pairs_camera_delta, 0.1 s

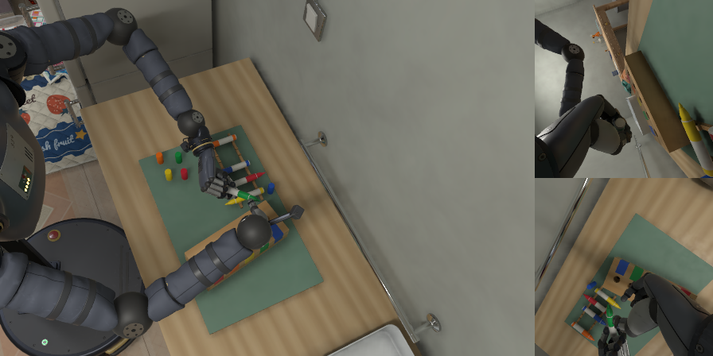R -33 81 1227, -26 -54 80, 29 75 59, 17, tips 15 24 125, 15 68 126, 6 44 74, -10 40 66, -21 39 60. L -89 44 1292, 82 53 22, 39 -80 46, 0, tips 16 -38 122, 17 -49 123, 6 -44 64, -10 -41 57, -21 -41 52. Base. Camera 1302, 9 -46 -88

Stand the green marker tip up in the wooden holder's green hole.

R: position x=+0 y=+0 z=+0 grip=-1 thumb thumb_x=+0 thumb_y=+0 thumb_z=+0 index index_x=+0 index_y=+0 index_z=+0 middle middle_x=+0 middle_y=+0 middle_z=-1 ring ring_x=+0 ring_y=+0 ring_z=+0 little little_x=+0 little_y=+0 little_z=-1 | L: position x=+0 y=+2 z=-1 rotation rx=-0.1 ry=+0.7 rz=+0.2 thumb thumb_x=+0 thumb_y=+0 thumb_z=+1 index index_x=+0 index_y=+0 index_z=+1 middle middle_x=+0 middle_y=-1 middle_z=+0 ring ring_x=-1 ring_y=-2 ring_z=+0 little little_x=+0 little_y=+0 little_z=-1 | base forward=+0 left=+0 turn_left=+0.0
